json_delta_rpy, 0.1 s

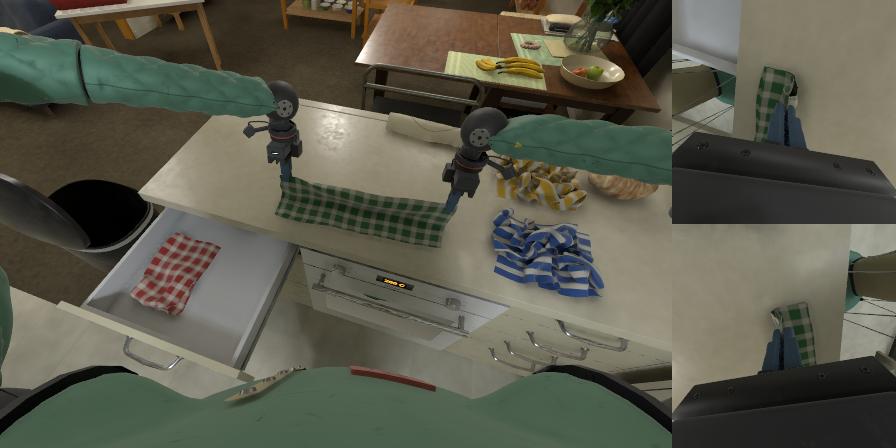R 579 -301 1018, -18 4 -98, -95 25 18, 3. L 686 137 1017, -17 4 -98, 95 -25 -18, 3. Base. Head 0 55. Camera 130 -2 1580, 57 0 -82, 0 -100 0

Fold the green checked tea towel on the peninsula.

{"right": {"position": {"x": 7.3, "y": -2.2, "z": -7.3}, "rotation": {"roll": 0.5, "pitch": 1.4, "yaw": 0.0}, "grip": 0.04}, "left": {"position": {"x": 7.6, "y": -2.2, "z": -6.9}, "rotation": {"roll": 0.1, "pitch": 1.4, "yaw": 0.0}}}
